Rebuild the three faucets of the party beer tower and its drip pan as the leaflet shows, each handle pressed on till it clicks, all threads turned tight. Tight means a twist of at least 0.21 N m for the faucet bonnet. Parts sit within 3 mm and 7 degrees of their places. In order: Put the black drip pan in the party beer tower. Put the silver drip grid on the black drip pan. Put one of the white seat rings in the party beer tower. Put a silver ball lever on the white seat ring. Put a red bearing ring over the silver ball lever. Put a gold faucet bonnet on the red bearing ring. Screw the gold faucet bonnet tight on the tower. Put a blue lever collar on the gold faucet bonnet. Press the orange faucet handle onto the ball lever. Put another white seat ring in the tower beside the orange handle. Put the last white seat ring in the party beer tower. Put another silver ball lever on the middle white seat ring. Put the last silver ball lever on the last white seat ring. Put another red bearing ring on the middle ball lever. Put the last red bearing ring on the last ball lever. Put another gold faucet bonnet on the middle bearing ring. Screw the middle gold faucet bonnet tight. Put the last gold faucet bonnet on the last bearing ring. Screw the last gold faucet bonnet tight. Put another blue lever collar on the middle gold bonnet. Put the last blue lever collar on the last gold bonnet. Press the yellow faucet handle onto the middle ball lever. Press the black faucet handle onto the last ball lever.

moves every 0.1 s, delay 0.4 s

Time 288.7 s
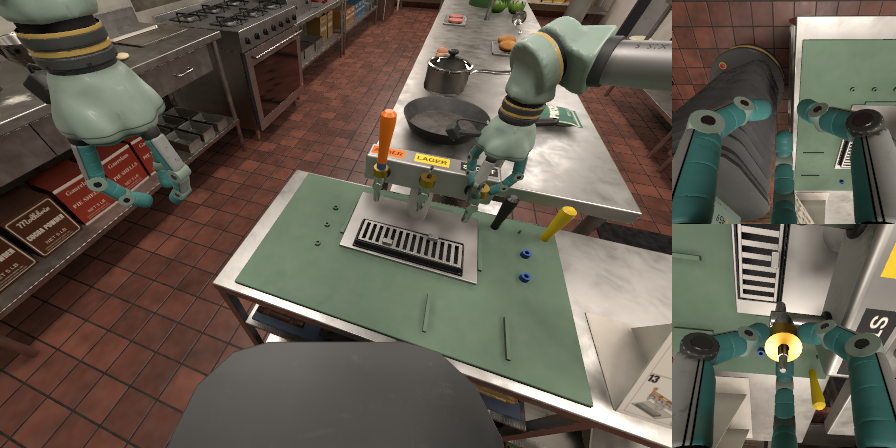C549 R579594358501600500576500565029t500477646i519511646m482512646e616525299 L447561318500600500483500598028t500522647i519489646m481489646e385521290 E500548

R499498499500576500500
R499498499501576500500
R500499499501575500500
R500499499500575500500
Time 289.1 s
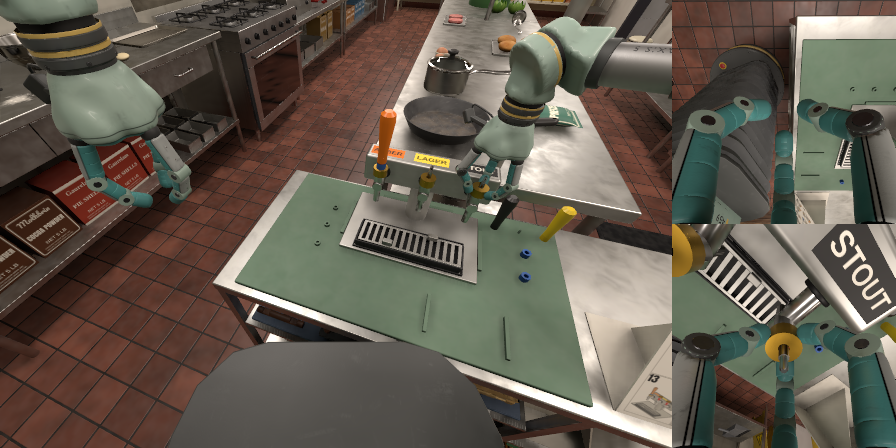C549 R579594358501600499598499482028t500478646i519511645m482512646e617527299 L447561318500600500483500598028t500522647i519489646m481489646e385521290 E500548

R500498499500575500500
R499498500500575500500
R500499500500575500500
R500499499500575500500e499505503
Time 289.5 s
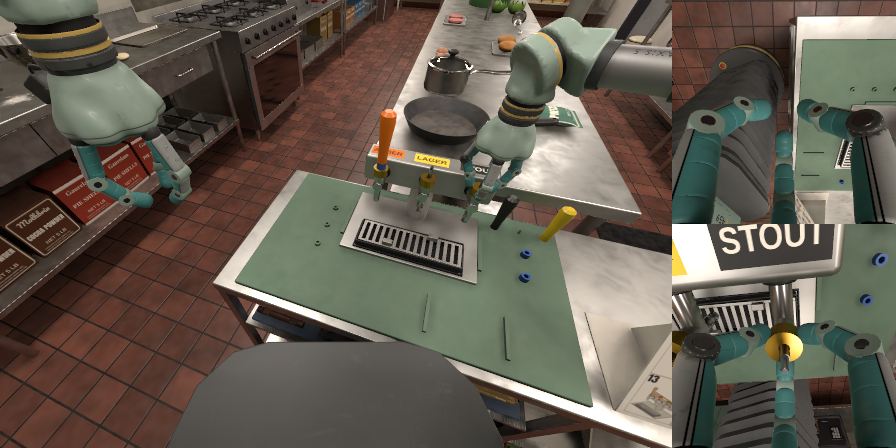C549 R579594358500600500548500412028t500478646i519511646m482512646e617528299 L447561318500600500483500598028t500522647i519489646m481489646e385521290 E500548

R500499499500576500500t500507497i488495495m511491494
R500498499500576500500
R500499499500576500500
R500498499500575500500
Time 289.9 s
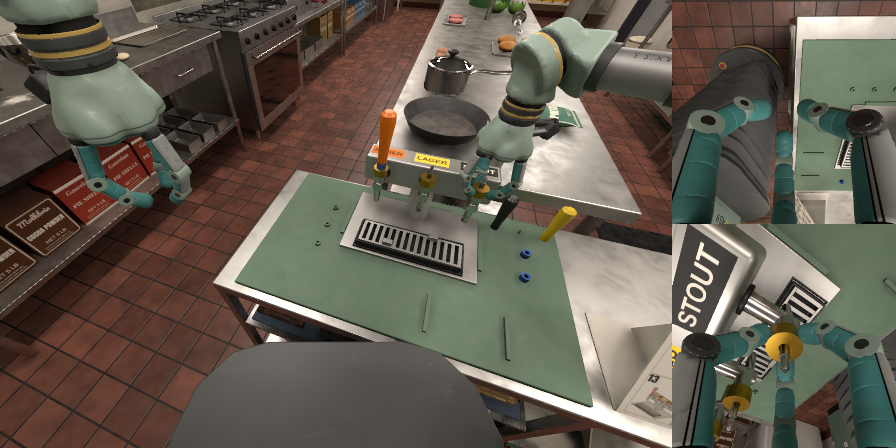C549 R579594358499600499462499408028t500478646i519511646m482512646e618531299 L447561318500600500483500598028t500522647i519489646m481489646e385521290 E500548

R500499499500575500500
R500498499500575500500
R500498499500575500500
R500499499500575500500
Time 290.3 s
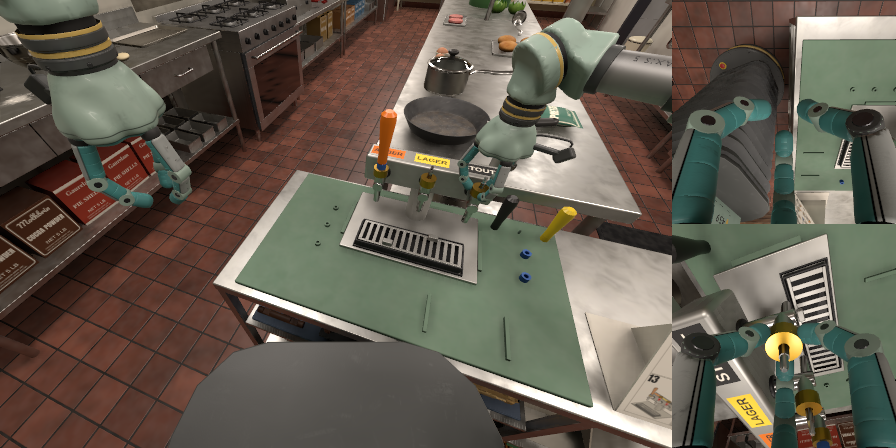C549 R579594358499600500404499472028t500478646i519511646m482511646e619533299 L447561318500600500483500598028t500522647i519489646m481489646e385521290 E500548

R499499499500571500500
R499498499500551500500
R499498499500527500500
Rt500507497i490497496m510493495
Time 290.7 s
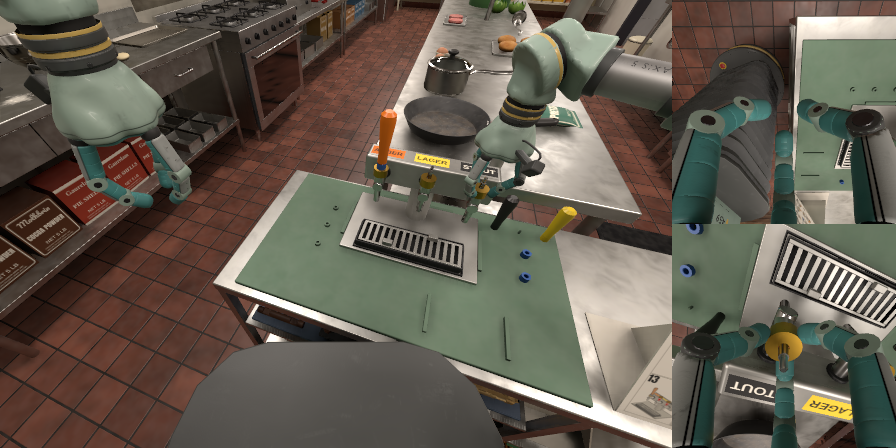C549 R579594358500600500418500557028t500478646i519511646m482511646e620536300 L447561318500600500483500598028t500522647i519489646m481489646e385521290 E500548

Rt500506498i492498497m507494497
hold
Rm508494496
hold
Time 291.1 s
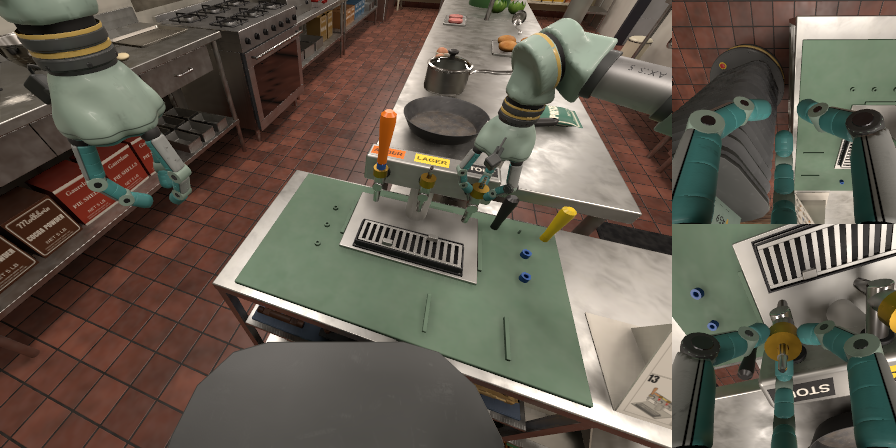C549 R579594358500600500460500592028t500477646i519511646m482511646e620538300 L447561318500600500483500598028t500522647i519489646m481489646e385521290 E500548

hold
R499498498
hold
Ri494497497
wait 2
R499498498500502500500t500503499i497498499m505497498
R499498499500500500500t500499500i499500500m501500500
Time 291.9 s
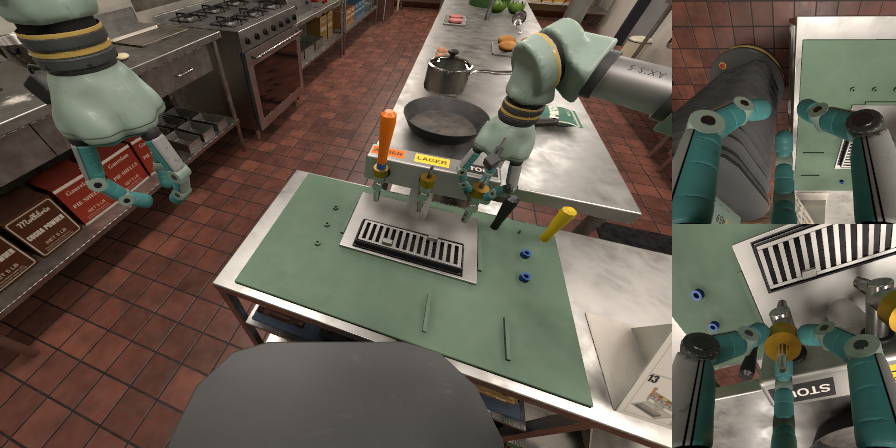C549 R578594358500600500460500592028t500477646i518512646m481511646e620538300 L447561318500600500483500598028t500522647i519489646m481489646e385521290 E500548

R499498499500481500500t500498500i501501500m499501500
R499498499500457500500t500497500i502502500m498501500e497491500
R500498498500438500500m498501500
R500498499500431500500i502501500
R500499499500430500500m498501500
R500499499500430500500i502500500m498501500
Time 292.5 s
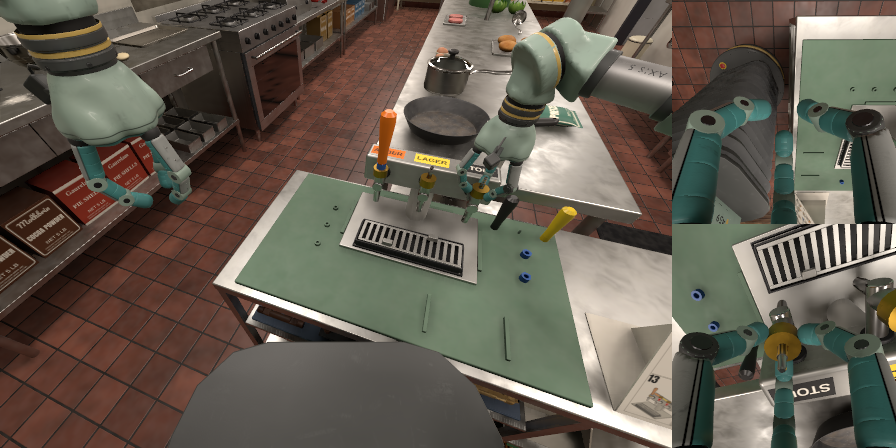C549 R578594358500600500457500590031t500475646i519512646m480511647e620538300 L447561318500600500483500598028t500522647i519489646m481489646e385521290 E500548

R500499499500430500500i502500501
R500498499501429500500m499501500
R500498499500429500500t500499500
R500499498500429500500i501500500
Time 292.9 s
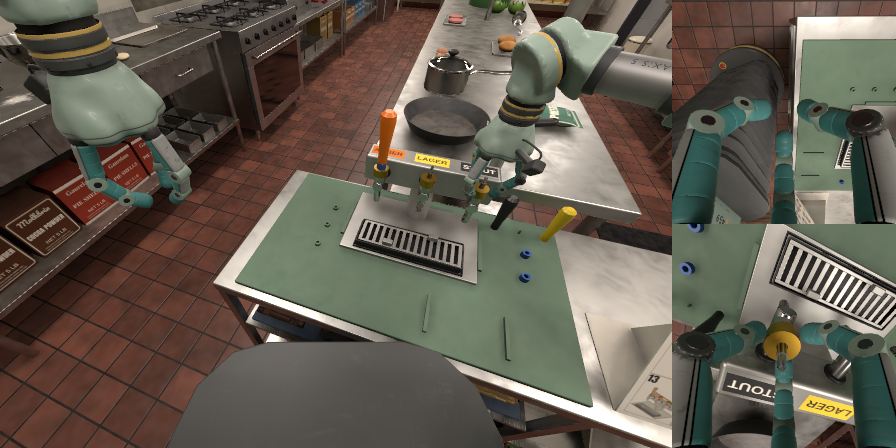C549 R578594358500600500407500536035t500473646i521513646m478512647e619534300 L447561318500600500483500598028t500522647i519489646m481489646e385521290 E500548

R500499499500429500500
R500499499500429500500
R500499499500430500500
R500498499500430500500
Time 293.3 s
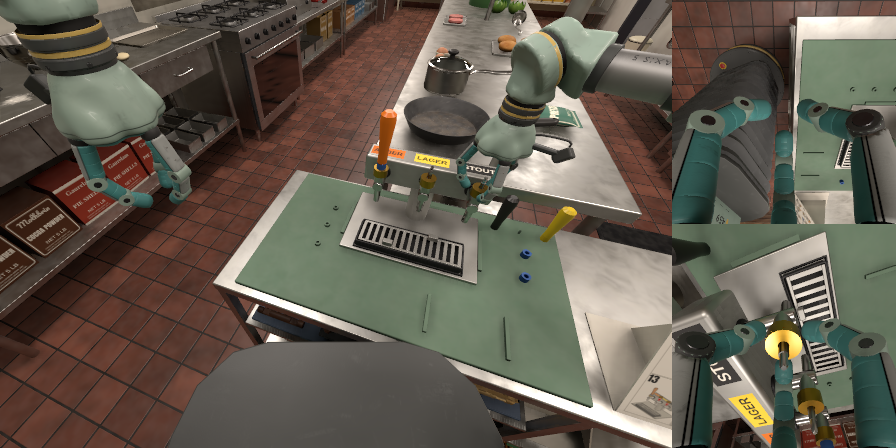C549 R578594358499600500411499455037t500473646i523513647m477513647e619532299 L447561318500600500483500598028t500522647i519489646m481489646e385521290 E500548

R500498498500430500500
R500498498500429500500
R500499498500429500500
R500499499500429500500
